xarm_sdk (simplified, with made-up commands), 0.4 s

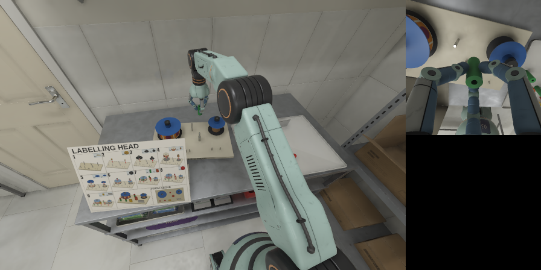R 666 77 1033, 0 0 -100, -45 -89 1, 19, tips 0 -16 146, 15 9 146, -16 10 146. Base. Head -12 50. Camera 45 194 1564, 63 -14 -76, -21 -98 0
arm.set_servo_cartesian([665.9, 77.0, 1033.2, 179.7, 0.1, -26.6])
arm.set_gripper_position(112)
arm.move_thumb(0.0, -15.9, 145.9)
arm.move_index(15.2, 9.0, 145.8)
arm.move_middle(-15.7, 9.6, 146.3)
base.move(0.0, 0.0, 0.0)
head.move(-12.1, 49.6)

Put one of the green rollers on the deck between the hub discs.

arm.set_servo_cartesian([672.9, 121.5, 992.0, 179.7, 0.1, -29.1])
arm.set_gripper_position(25)
arm.move_thumb(0.0, -8.9, 142.6)
arm.move_index(7.5, 4.2, 141.9)
arm.move_middle(-6.8, 3.9, 142.2)
base.move(0.0, -0.2, 0.0)
